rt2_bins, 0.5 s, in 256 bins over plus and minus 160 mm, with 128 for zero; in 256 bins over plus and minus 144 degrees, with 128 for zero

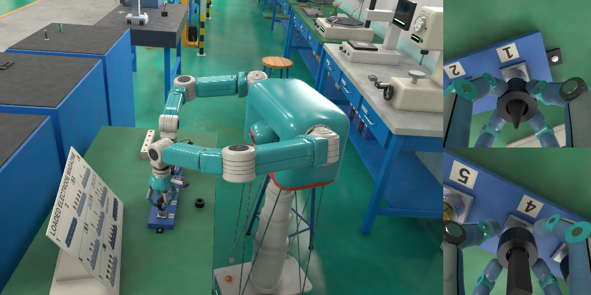R 466 -101 65, -1 1 -100, 60 80 1, 47, tips 0 -30 123, 30 0 123, 0 30 123, -30 0 123. L 535 115 85, 1 0 -100, -15 99 0, 28, tips 0 20 121, 21 0 121, 0 -21 122, -21 0 121. Base. Camera 706 1149 936, -29 -81 -51, -95 30 7

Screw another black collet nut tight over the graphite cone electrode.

0 128 128 128 128 128 128 161 128 128 128 128 128 128 128 128 128 128 128 128 129 128 118 128 128 128 229 128 128 128 128 128 128 128 128 128 128 128 128 128 128 128
